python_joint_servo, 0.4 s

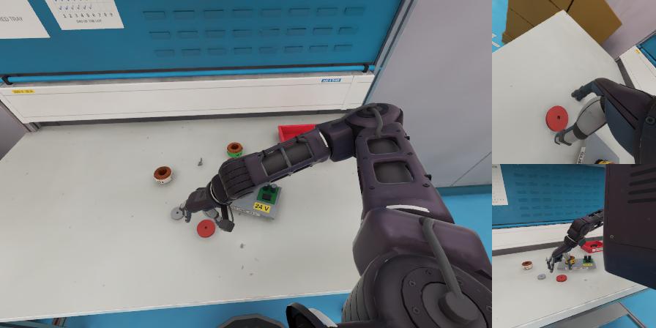R joints 81 51 -107 128 46 -45 42, 403 -64 54, 0 0 -100, 63 77 -1, 71, tips 12 -3 104, 20 80 107, 5 81 105, -9 34 55, -18 33 49. Torso joints 638. Base. Head -28 48. Camera 121 -39 557, 59 -31 -74, -47 -88 0
arm.servo_j([1.418, 0.896, -1.862, 2.233, 0.806, -0.785, 0.735])
arm.gripper.move(0.071)
arm.move_thumb(0.012, -0.003, 0.104)
arm.move_index(0.020, 0.080, 0.107)
arm.move_middle(0.005, 0.081, 0.105)
arm.move_ring(-0.009, 0.034, 0.055)
arm.move_little(-0.018, 0.033, 0.049)
torso.move(0.638)
base.move(0.000, 0.000, 0.000)
head.move(-0.489, 0.837)

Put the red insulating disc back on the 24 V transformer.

arm.servo_j([1.353, 0.878, -1.870, 2.196, 0.739, -0.754, 0.734])
arm.move_index(0.020, 0.083, 0.105)
